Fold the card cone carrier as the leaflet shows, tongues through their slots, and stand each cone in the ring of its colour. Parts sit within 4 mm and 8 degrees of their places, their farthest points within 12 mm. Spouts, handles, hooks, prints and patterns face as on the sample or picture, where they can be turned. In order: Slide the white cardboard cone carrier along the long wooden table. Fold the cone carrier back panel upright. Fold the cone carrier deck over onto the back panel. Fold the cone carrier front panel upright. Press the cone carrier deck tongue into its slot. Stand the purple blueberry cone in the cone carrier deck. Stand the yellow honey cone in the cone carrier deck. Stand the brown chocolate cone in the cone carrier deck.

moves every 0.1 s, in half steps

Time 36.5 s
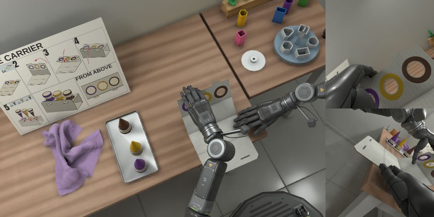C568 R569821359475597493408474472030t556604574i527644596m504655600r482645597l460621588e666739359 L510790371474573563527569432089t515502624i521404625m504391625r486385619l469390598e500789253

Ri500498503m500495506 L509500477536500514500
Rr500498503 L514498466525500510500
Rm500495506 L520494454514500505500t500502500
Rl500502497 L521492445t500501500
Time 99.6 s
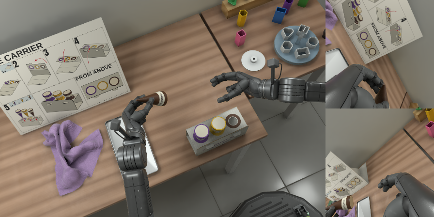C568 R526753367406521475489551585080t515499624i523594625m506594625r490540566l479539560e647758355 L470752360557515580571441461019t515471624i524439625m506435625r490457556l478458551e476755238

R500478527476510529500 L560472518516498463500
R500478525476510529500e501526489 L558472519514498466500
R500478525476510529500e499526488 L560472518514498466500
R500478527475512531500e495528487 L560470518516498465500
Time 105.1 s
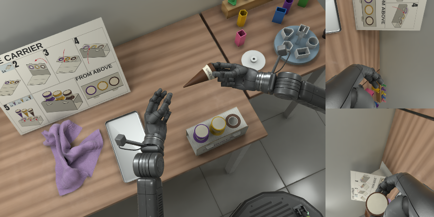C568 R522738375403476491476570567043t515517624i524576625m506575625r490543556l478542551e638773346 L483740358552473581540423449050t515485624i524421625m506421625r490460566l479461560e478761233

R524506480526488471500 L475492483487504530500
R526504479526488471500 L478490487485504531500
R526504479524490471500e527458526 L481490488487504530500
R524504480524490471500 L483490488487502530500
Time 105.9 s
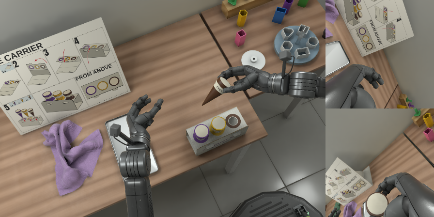C568 R531743366406523475489549587043t515517624i524576625m506575625r490543556l478542551e648758355 L474739353559513580568438460050t515485624i524421625m506421625r490460566l479461560e475751234

R523504478524490471500 L483490490487504530500
R521506478524490471500 L483490490487502530500
R521504476524490471500 L485488489487502530500
R521504476526490471500e499454511 L485490489487502530500
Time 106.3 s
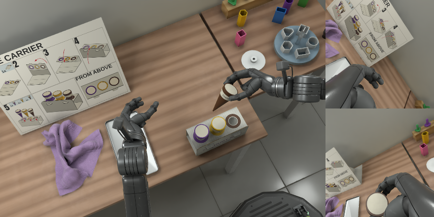C568 R535745362415546475492535593043t515517624i524576625m506575625r490543556l478542551e648751357 L470738351555533576579450464050t515485624i524421625m506421625r490460566l479461560e474748236

R521504478526490471500 L485490489487504530500
R521504478523488470500 L485490489487504530500
R521506476524490471500 L485490491487504530500
R520510474526490471500 L485490491487502532500
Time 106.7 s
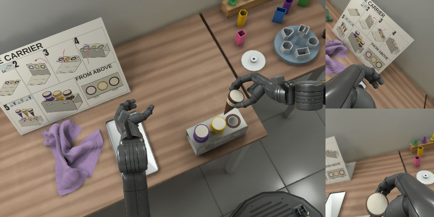C568 R539748357429567480490519598043t515517624i524576625m506575625r490543556l478542551e648743359 L466737349548552571587465466050t515485624i524421625m506421625r490460566l479461560e474745238

R517520477526490471500 L485490489487502532500
R514532482524490471500 L487490489486502528500
R509554487520490474500 L492492494490502519500
R505568495516492480500e491508498
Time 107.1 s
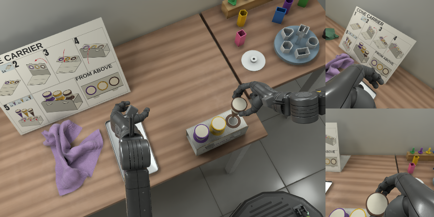C568 R542758354444582487486505599043t515517624i524576625m506575625r490543556l478542551e645739359 L463737347539564566592478467050t515485624i524421625m506421625r490460566l479461560e473742240

R501548498509496487500
hold
hold
hold
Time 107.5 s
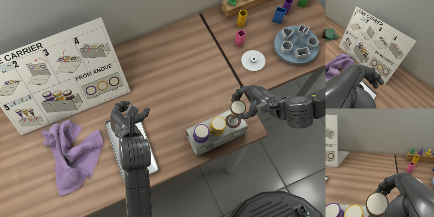C568 R542762354448585489485503599043t515517624i524576625m506575625r490543556l478542551e645740359 L463737347539564566592478467050t515485624i524421625m506421625r490460566l479461560e473742240

R504498499
R504510499
R503528495
R503540495
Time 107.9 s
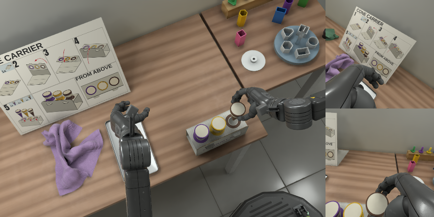C568 R542766354448584489485503599043t515517624i524576625m506575625r490543556l478542551e645742359 L463737347539564566592478467050t515485624i524421625m506421625r490460566l479461560e473742240

R503544497
R504544499
R503544497
R502540500e501516498
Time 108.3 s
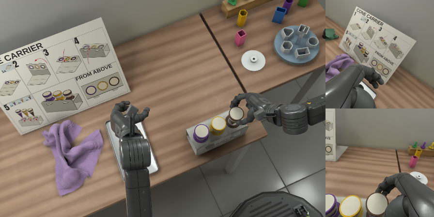C568 R542776354448585489485503599043t515517624i524576625m506575625r490543556l478542551e646748358 L463737347539564566592478467050t515485624i524421625m506421625r490460566l479461560e473742240

R502532500 Le499494494
R502522500
R504516499
R504510499
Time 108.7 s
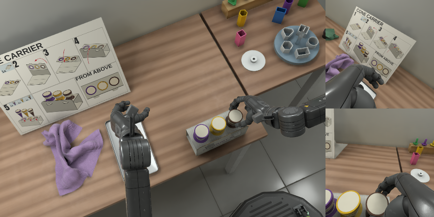C568 R542781354448584489485503599043t515517624i524576625m506575625r490543556l478542551e647750357 L463737347539564566592478467050t515485624i524421625m506421625r490460566l479461560e473741239

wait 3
Rt500506499i500496500m500497499
Rt500499500i500499500m500499500
Ri500501500m500501500
Rt500499500i500502500m500502500
